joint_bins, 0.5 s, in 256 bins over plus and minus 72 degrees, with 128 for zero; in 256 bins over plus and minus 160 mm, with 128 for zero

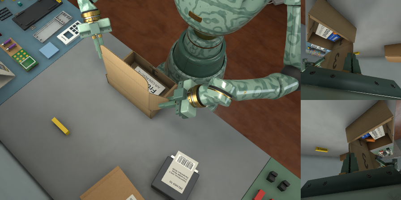R joints 28 45 -33 110 85 -65 -6, 490 -163 146, 40 63 -66, -84 54 0, 2. L joints 27 34 -28 109 82 -75 -4, 498 127 145, 39 -63 -67, 85 52 0, 2. Torso joints 357. Base. Camera 792 313 935, -32 -26 -91, -65 76 1

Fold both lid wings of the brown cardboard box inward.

109 106 131 153 57 101 209 1 109 104 128 151 60 108 196 1 129 128 128 128
